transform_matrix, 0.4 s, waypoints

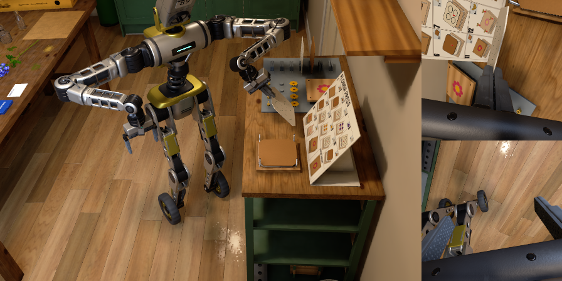R 300 -340 124, 0 0 -100, 0 -100 0, 110. L 452 217 207, 40 51 -76, -48 -59 -65, 0. Base. Camera 1560 -718 1253, -65 36 -67, 54 84 -8
right matrix: 1.000 -0.001 -0.001 0.300 -0.001 -1.000 0.000 -0.340 -0.001 0.000 -1.000 0.124; gripper: 0.110
left matrix: 0.783 -0.475 0.401 0.452 -0.622 -0.590 0.515 0.217 -0.008 -0.652 -0.758 0.207; gripper: 0.000
base: 0.000 0.000 0.000

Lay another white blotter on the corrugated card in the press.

right matrix: 1.000 -0.001 0.000 0.300 -0.001 -1.000 0.001 -0.340 0.000 -0.001 -1.000 0.124
left matrix: 0.790 -0.289 0.541 0.537 -0.613 -0.370 0.698 0.099 -0.002 -0.883 -0.469 0.167
